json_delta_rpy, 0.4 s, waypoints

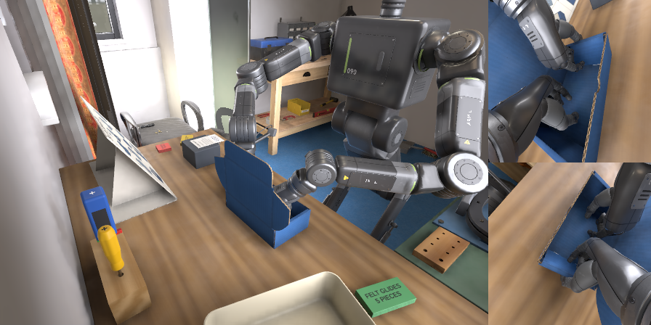R 496 -49 36, -1 -51 -86, 3 86 -51, 17, tips 15 25 123, 15 70 125, 6 43 68, -10 41 60, -21 40 55. L 492 80 17, 1 0 -100, -68 73 -1, 17, tips 15 -25 124, 15 -70 125, 7 -44 74, -10 -40 66, -21 -39 59. Base. Camera 897 515 553, -49 -70 -51, -82 58 0

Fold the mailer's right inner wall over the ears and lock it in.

{"right": {"position": {"x": 1.0, "y": -0.8, "z": -3.2}, "rotation": {"roll": 0.6, "pitch": -0.1, "yaw": -0.1}, "grip": 0.00, "thumb": {"thumb_x": 1.6, "thumb_y": 27.4, "thumb_z": -8.7}, "index": {"index_x": 3.0, "index_y": -24.0, "index_z": -8.0}, "middle": {"middle_x": 0.0, "middle_y": 1.0, "middle_z": -1.2}, "ring": {"ring_x": 0.0, "ring_y": 0.8, "ring_z": -1.3}, "little": {"little_x": 0.1, "little_y": 0.7, "little_z": -1.5}}, "left": {"position": {"x": -4.0, "y": 3.0, "z": -16.9}, "rotation": {"roll": 0.2, "pitch": 0.3, "yaw": -0.2}, "grip": 0.21, "thumb": {"thumb_x": -1.8, "thumb_y": 3.1, "thumb_z": 0.6}, "index": {"index_x": 0.0, "index_y": -0.4, "index_z": 1.2}, "middle": {"middle_x": -0.1, "middle_y": 0.0, "middle_z": -0.4}, "ring": {"ring_x": 0.0, "ring_y": 0.0, "ring_z": 0.1}, "little": {"little_x": 0.5, "little_y": 0.0, "little_z": -0.5}}}
